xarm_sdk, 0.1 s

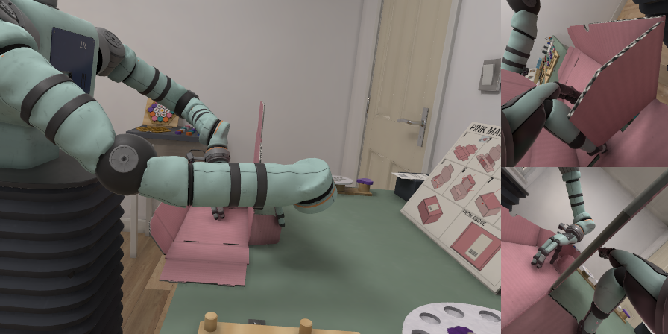R 520 -47 878, -17 56 -81, -21 78 58, 81, tips -11 -21 93, 16 122 79, 4 127 88. L 418 64 814, 25 -2 -97, 0 100 -2, 70, tips 10 1 104, 18 -84 105, 4 -80 105. Base. Camera 480 -812 1117, 1 98 -21, 100 1 8
right.set_servo_cartesian([520.1, -47.3, 877.9, 144.2, -1.0, -164.4])
right.set_gripper_position(850)
right.move_thumb(-10.5, -20.8, 93.1)
right.move_index(15.7, 122.4, 79.0)
right.move_middle(3.5, 126.9, 87.7)
left.set_servo_cartesian([418.4, 64.1, 813.9, -178.9, 14.7, -179.5])
left.set_gripper_position(741)
left.move_thumb(10.3, 1.2, 103.9)
left.move_index(18.1, -83.6, 104.8)
left.move_middle(3.7, -79.7, 105.2)
base.move(0.0, 0.0, 0.0)

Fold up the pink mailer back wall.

right.set_servo_cartesian([522.6, -54.1, 881.3, 144.2, -1.0, -164.3])
right.move_thumb(6.5, -16.8, 99.1)
right.move_index(21.7, 106.4, 94.0)
right.move_middle(3.5, 104.9, 100.7)
left.set_servo_cartesian([421.1, 66.3, 803.7, -180.0, 14.6, -179.3])
left.set_gripper_position(720)
left.move_thumb(13.2, 1.1, 104.1)
left.move_index(18.1, -80.3, 105.6)
left.move_middle(3.7, -79.1, 105.2)
base.move(0.0, -0.1, 0.0)
